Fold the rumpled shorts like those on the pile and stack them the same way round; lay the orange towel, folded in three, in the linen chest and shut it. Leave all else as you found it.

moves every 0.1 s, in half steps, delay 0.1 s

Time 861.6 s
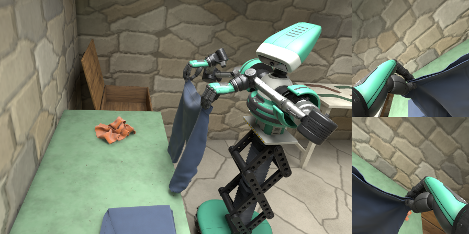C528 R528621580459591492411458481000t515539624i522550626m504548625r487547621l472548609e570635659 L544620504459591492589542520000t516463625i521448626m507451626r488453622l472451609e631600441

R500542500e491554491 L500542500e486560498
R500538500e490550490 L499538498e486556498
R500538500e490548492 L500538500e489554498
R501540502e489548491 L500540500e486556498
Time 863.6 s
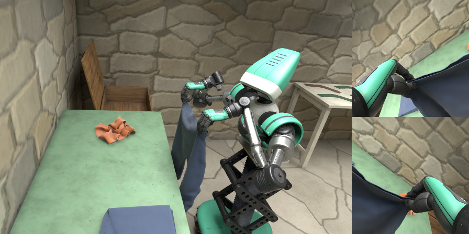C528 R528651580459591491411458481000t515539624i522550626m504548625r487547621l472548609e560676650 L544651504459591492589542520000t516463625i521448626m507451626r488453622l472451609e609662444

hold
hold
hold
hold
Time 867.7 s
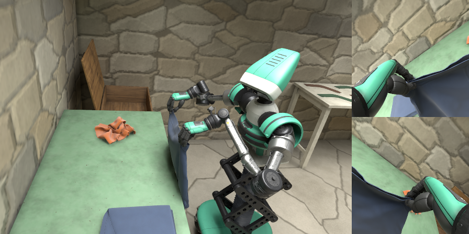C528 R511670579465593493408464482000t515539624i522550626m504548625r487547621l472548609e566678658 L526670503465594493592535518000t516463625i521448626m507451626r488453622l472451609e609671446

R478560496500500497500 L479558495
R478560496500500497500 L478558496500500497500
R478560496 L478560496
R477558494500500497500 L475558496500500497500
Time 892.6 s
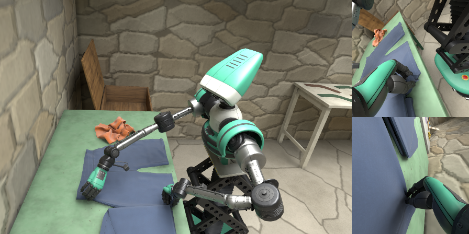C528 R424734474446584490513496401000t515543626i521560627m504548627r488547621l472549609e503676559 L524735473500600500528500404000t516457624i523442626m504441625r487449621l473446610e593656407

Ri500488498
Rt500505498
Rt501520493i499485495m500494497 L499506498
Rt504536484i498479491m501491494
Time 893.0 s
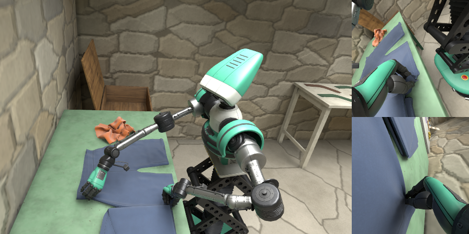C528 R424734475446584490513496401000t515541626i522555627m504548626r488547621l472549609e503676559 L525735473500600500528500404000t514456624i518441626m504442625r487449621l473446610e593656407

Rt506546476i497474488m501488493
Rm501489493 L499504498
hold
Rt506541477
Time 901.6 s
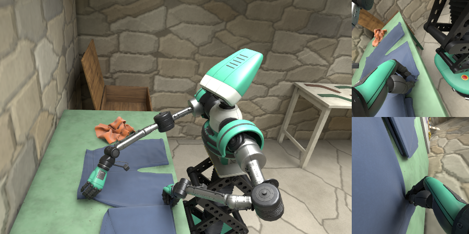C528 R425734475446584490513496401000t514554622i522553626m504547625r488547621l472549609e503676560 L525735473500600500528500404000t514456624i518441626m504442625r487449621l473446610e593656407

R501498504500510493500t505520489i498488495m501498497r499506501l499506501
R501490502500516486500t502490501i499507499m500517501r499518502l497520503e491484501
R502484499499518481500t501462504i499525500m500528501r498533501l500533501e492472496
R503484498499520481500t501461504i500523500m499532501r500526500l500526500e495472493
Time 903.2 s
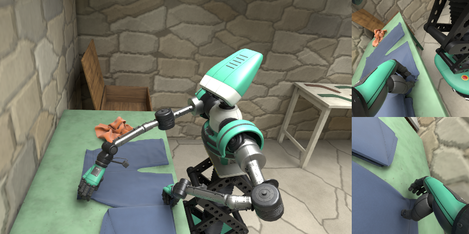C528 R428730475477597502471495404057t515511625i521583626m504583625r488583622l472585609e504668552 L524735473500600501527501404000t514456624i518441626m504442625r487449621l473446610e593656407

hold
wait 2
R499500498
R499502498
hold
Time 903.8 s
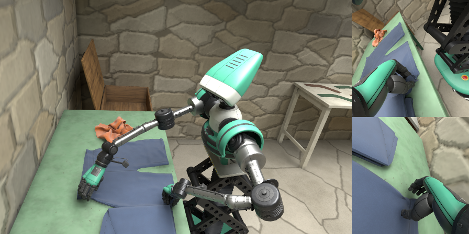C528 R428730475477597502471495404057t515511625i521583626m504583625r488583622l472585609e504668553 L524735473500600500527501404000t514456624i518442626m504442625r487449621l473446610e593656407

hold
hold
R500500503
R502502506
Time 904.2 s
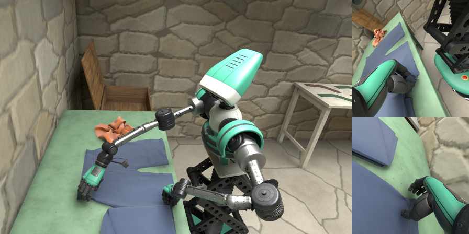C528 R428730475477597502471495404057t515511625i521583626m504583625r488583622l472585609e504668552 L524735473500600501527501404000t514456624i518441626m504442625r487449621l473446610e593656407

R504504509501500502500
R504506509
R504508509
R505508507
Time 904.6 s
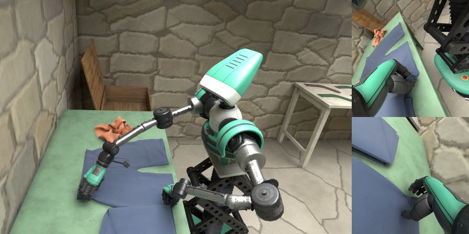C528 R428731476476597502471495404057t515511625i521583626m504583625r488583622l472585609e501669558 L524735473500600500527501404000t514456624i518442626m504442625r487449621l473446610e593656407

R503508508498502501500
R503510505
R501512504
R500512500
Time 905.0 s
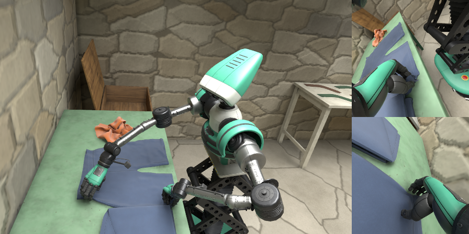C528 R429733478476597502470494405057t515511625i521583626m504583625r488583622l472585609e500670562 L524735473500600500527501404000t514456624i518442626m504442625r487449621l473446610e593656407

R500510500501500502500
R500510500
hold
R500500500 L499500498500500500500
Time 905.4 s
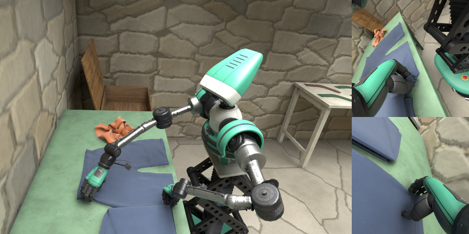C528 R429735478475597503470495405057t514511625i521583626m504583625r488583622l472585609e501671561 L525735473499600500528501404000t514456624i518441626m504442625r487449621l473446610e593656407

R497500500
Rt501500499
hold
hold
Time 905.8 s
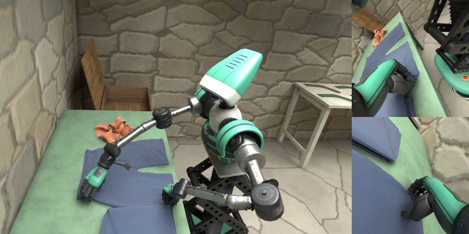C528 R429734478475597503470495405058t515510624i521583626m504583625r488583622l472585609e500671561 L524735473500600501527501404000t514456624i518441626m504442625r487449621l473446610e593656407

hold
hold
R500502500
R500504500t501501501
R500506500
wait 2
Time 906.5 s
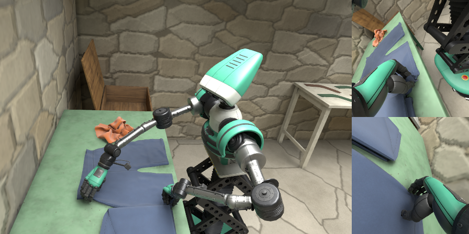C528 R429735478475597503470495405058t515510624i521583626m504583625r488583622l472585609e501671561 L524735473499600500527501404000t514456624i518441626m504442625r487449621l473446610e593656407

R498508501
hold
hold
R498506501t501502500
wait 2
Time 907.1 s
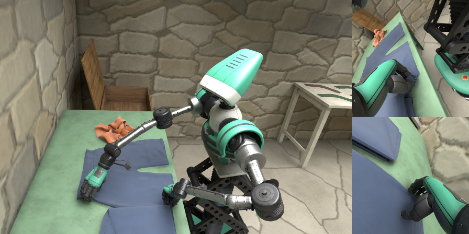C528 R429735478475597503470495405058t515510624i521583626m504583625r488583622l472585609e501671560 L524735473499600501527501404000t514456624i518441626m504442625r487449621l473446610e593656407

R498508501t502502500
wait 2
Rt501505500i500498499m500496500r500496499l500497500
Rt501506500i500497499m500495500r500495499l500496500
Ri500496500m500495500r500495500l500496500
Ri500495500m500495500r500495500l500496500
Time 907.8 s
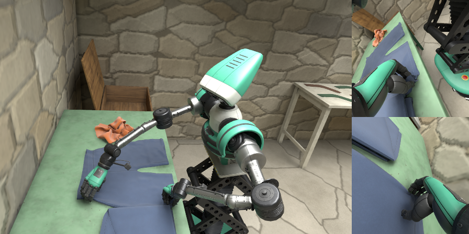C528 R429735478475597503470495405054t514511624i521581625m504579625r488579621l472582609e501671560 L524735473499600500527501404000t514456624i518441626m504442625r487449621l473446610e593656407

Rt501505500i500495500m500495500r500495500l500496500
Ri500495500m500495500r500495500l500496500
Rt501506500i500495500m500495500r500495500l500496500
Ri500496500m500495500r500495500l500496500
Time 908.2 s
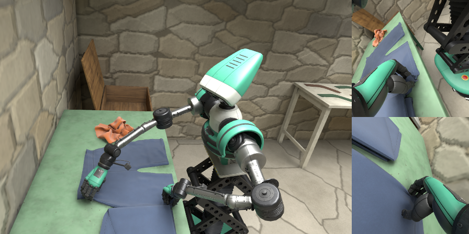C528 R429735478475597503470495405046t514512624i521574625m504573625r488572621l472576609e501671560 L524735473499600500527501404000t514456624i518441626m504442625r487449621l473446610e593656407

R498508501t501506500i500495500m500495500r500495500l500496500
Rt501506500i500495500m500495500r500495500l500496500
Rt501506500m500495500r500495500l500495500
Rt501507500i500495500m500495500r500495500l500495500
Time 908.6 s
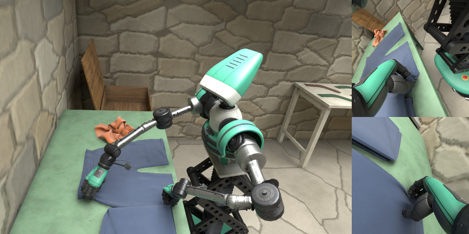C528 R429735478475597503470495405040t514514624i521569625m504568625r488567621l472572609e501671560 L524735473499600500527501404000t514456624i518441626m504442625r487449621l473446610e593656407

Ri500495500m500495500r500495500l500495500
Rt502507500i500495500m500495500r500495500l500494500
Rt502507500i500495500m500494500r500495500l500494500
Rt502504500i500495500m500494500r500495500l500494500
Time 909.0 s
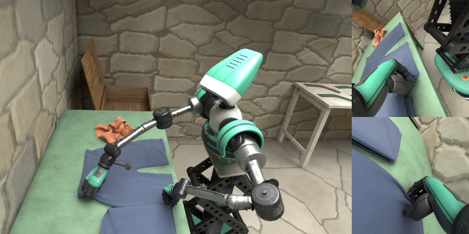C528 R429735478475597503470495405032t513515624i521563625m504562626r488561622l472565609e501671560 L524735473499600500527501404000t514456624i518441626m504442625r487449621l473446610e593656407

Rt502503500i500495500m500494500r500495500l500494500
Ri500495500m500494500r500495500l500494500
Ri500495500m500494499r500495500l501494500
Ri500494500m500494499r500495500l501494500
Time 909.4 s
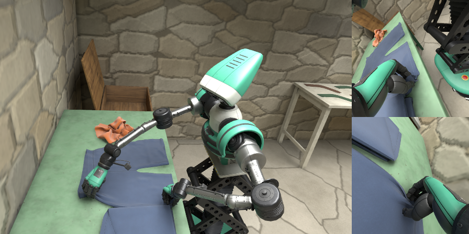C528 R429735478475597503470495405025t514516624i521557626m504554626r488554622l472557610e501671560 L524735473499600500527501404000t514456624i518441626m504442625r487449621l473446610e593656407

Ri500494500m500494500r500495500l500494500
Ri500494500m500495500r500495500l500494500
Ri500494499m500495500r500496500
Rt502517498i500493497m500497498
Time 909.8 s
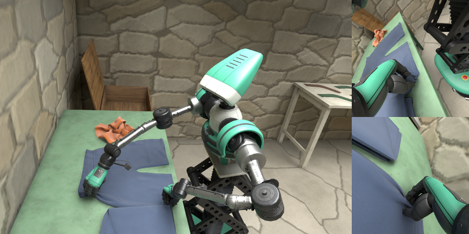C528 R429735478475597503470495405019t514516624i521551626m504549626r488549622l472550610e501671560 L524735473499600500527501404000t514456624i518441626m504442625r487449621l473446610e593656407

Rt504533492i499487494m501493496
Rt505545485i498482491m501490494
R497508500t505539484i498483492m501490495
hold
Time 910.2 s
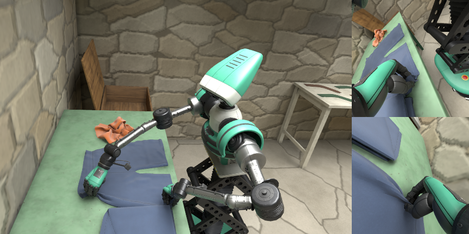C528 R429735478475597503470495405002t514529623i521545624m505547625r488547622l472549610e501671560 L524735473499600500527501404000t514456624i518441626m504442625r487449621l473446610e593656407

Rt506538483i497482490
Rt506539483 L498502501
hold
Rt506539483i497482490
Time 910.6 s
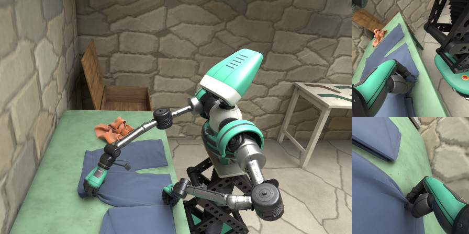C528 R429735478475597503470495405001t514529624i521545624m504547626r488547622l472549610e501671560 L524735473499600500527501404000t514456624i518441626m504442625r487449621l473446610e593656407

R498508501t506539482m501489493
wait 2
R500500503499498498500 L500490503
R499490506497496500500 L497476507499500498500
R497478510497496502500 L495460513497500500500
R498466511495496503500 L495448521497502500500
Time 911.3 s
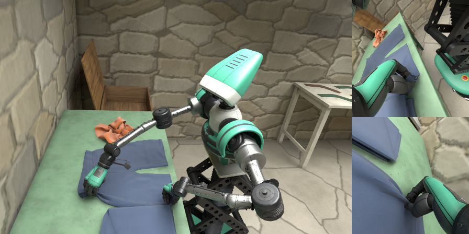C528 R429734478475597502472494404001t514530624i521546624m505548626r488547622l472549610e500671562 L524733474500600500528500404000t514456624i518441626m504442625r487449621l473446610e593655407

R499462513494494502500 L496444525497502500500
R499464516494492502500 L495446531496502498500
R497468517494492502500 L493450532496500498500
R497472517494492502500 L491452533496500498500
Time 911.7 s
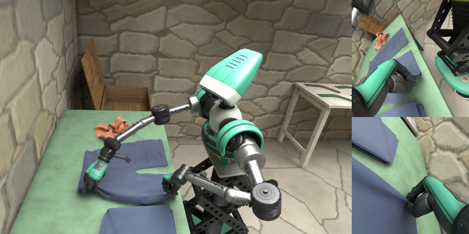C528 R428727481473596497476490403001t514530624i521546624m505548626r488547622l472549610e497670570 L523722479500600498526498404000t514456624i518441626m504442625r487449621l473446610e591656407

R497474517492492503500 L489452537497502500500
R497476519492492503500 L489454540496502501500
R497478519494492502500 L490458541
R497480519494492502500 L491462546496500498500
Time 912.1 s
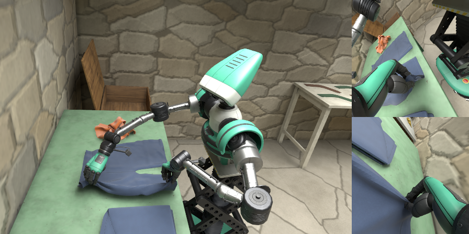C528 R427721484471595490482484403001t514531624i521546624m505548626r488547622l472549610e495670577 L521711487501600494525494403000t514456624i518441626m504442625r487449621l473446610e584663408

R496482522492492503500 L490466549496502498500
R496482522492490503500 L490470551496502498500
R496484522492490503500 L489472554494502499500
R496486522492492503500 L490474556
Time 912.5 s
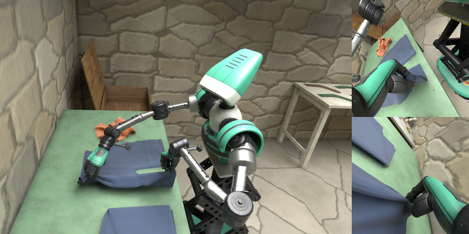C528 R427717488470594483489479403001t515531624i521546624m505548626r488547622l472549610e495671584 L519704497502600491524491403000t514456624i518441626m504442625r487449621l473446610e570672412

R496488522492492503500e500502524 L490478556497500500500
R498488521495492503500 L490482556497502500500
R497490517495494503500 L493488546497502500500
R498494511496494501500 L494492533497500500500
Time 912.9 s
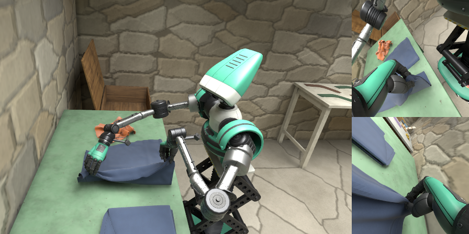C528 R426714493469592477495474404001t515531624i521547624m505548626r488547622l472549610e495672589 L516699509502599488523488403000t514456624i518441626m504442625r487449621l473446610e553677420

R497498507 L497496517
R501500502500500500500
hold
hold
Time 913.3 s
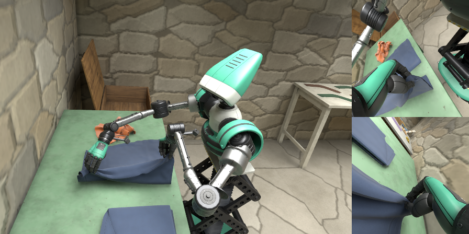C528 R425713494469592474498472404001t515531624i521547624m505548626r488547622l472549610e496673590 L515698513503599487523486404000t514456624i518441626m504442625r487449621l473446610e548678424

hold
hold
hold
B500494500
B500481500
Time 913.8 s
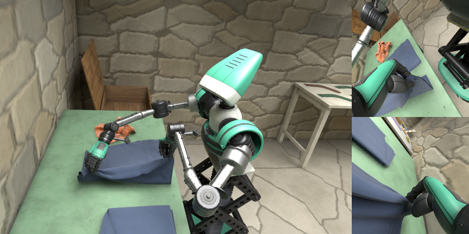C528 R426713494469592474497472404001t515531624i521547624m505548626r488547622l472549610e496673591 L515698513503599487523487404000t514456624i518441626m504442625r487449621l473446610e548678424

B500467499
B500456499
B500449499
B500446499
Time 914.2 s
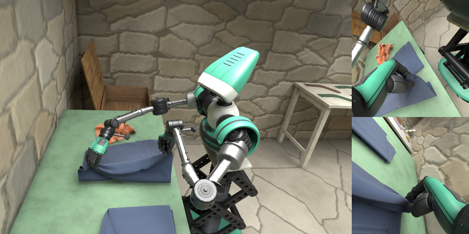C528 R423713506469592475497473404001t515531624i521547624m505548626r488547622l472549610e493673603 L513698525502599487523487403000t514456624i518441626m504442625r487449621l473446610e546678436

B500447499
B500452499
B500461499
B500473499
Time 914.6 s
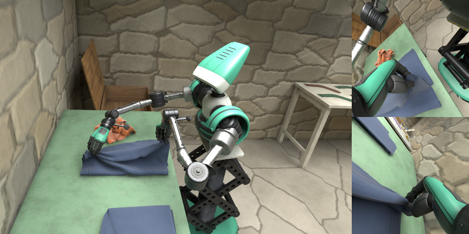C528 R419713530469592474497472404001t515531624i521547624m505548626r488547622l472549610e489673626 L509698548503599487522486404000t514456624i518441626m504442625r487449621l473446610e541678459

B500487500
hold
hold
hold
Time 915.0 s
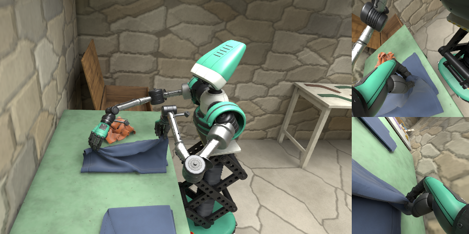C528 R417713538469591474497472404001t515531624i521547624m505548626r488547622l472549610e488673633 L507698556503599486522486404000t514456624i518441626m504442625r487449621l473446610e539678466

hold
hold
hold
hold
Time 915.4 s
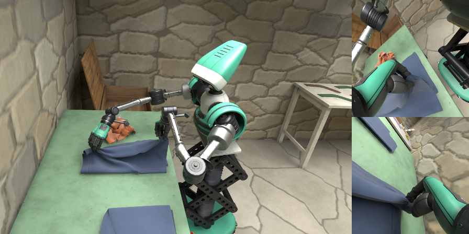C528 R417713537469592474497472404001t515531624i521547624m505548626r488547622l472549610e488673633 L507698555502599487522486403000t514456624i518441626m504442625r487449621l473446610e539678466

hold
hold
hold
hold
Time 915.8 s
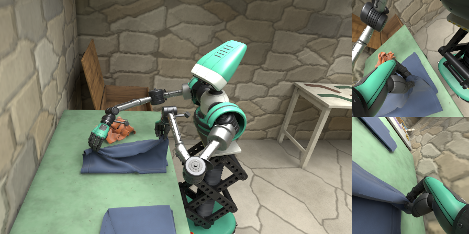C528 R417713537469592474497472404001t515531624i521547624m505548626r488547622l472549610e488673633 L507698555502599487522487403000t514456624i518441626m504442625r487449621l473446610e539678466

hold
hold
hold
hold
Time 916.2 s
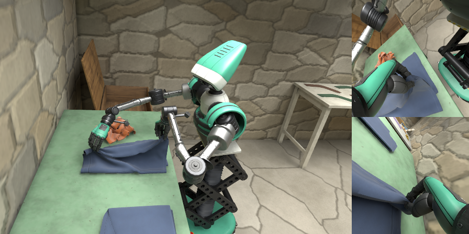C528 R417713537469592474497472404001t515531624i521547624m505548626r488547622l472549610e488673633 L507698555502599487522487403000t514456624i518441626m504442625r487449621l473446610e539678466

hold
R501500504498498501500 L498502511
R500502507497496502500 L497506524497500500500
R498506511494494502500 L494510536494502499500
